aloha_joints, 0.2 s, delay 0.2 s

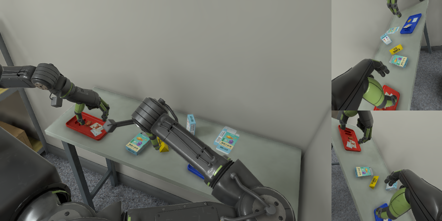R joints 90 52 -78 133 65 -73 39, 415 -112 209, 18 -9 -98, 74 67 7, 68, tips 15 6 124, 24 88 125, 6 88 125, -10 40 66, -21 39 60. L joints 69 60 -65 135 64 -73 39, 394 147 153, 1 1 -100, -82 57 -1, 59, tips 15 -10 124, 24 -84 125, 6 -84 125, -10 -40 66, -21 -39 59. Torso joints 383. Base. Camera -23 -441 773, 63 42 -65, 56 -83 1
[1.211, 1.043, -1.133, 2.352, 1.120, -1.272, 0.675, 0.61, 0.015, -0.010, 0.124, 0.024, -0.084, 0.125, 0.006, -0.084, 0.125, -0.010, -0.040, 0.066, -0.021, -0.039, 0.059, 1.578, 0.914, -1.357, 2.326, 1.133, -1.273, 0.680, 0.70, 0.015, 0.006, 0.124, 0.024, 0.088, 0.125, 0.006, 0.088, 0.125, -0.010, 0.040, 0.066, -0.021, 0.039, 0.060, 0.383, 0.000, 0.000, 0.000]

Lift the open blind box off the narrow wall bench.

[1.215, 1.042, -1.131, 2.351, 1.124, -1.276, 0.678, 0.63, 0.015, -0.009, 0.124, 0.024, -0.085, 0.125, 0.006, -0.084, 0.125, -0.010, -0.040, 0.067, -0.021, -0.039, 0.060, 1.518, 0.974, -1.407, 2.362, 1.139, -1.101, 0.381, 0.71, 0.015, 0.005, 0.124, 0.024, 0.088, 0.125, 0.006, 0.089, 0.125, -0.010, 0.040, 0.067, -0.021, 0.039, 0.060, 0.382, 0.000, 0.000, 0.000]
